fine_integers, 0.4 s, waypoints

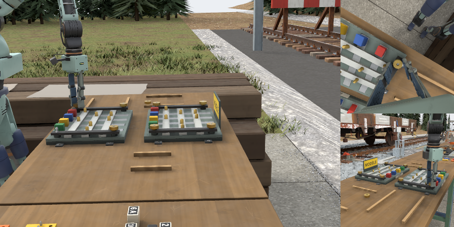R 400 -167 66, 0 -1 -100, -70 72 -1, 37. Base. Camera 742 -1950 439, 1 97 -24, 100 -2 -2
40007,-16680,6626,11771,-29096,214,3659,0,0,0

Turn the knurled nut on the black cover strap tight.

39841,-16760,6502,23939,-20234,26,3659,16,5,0
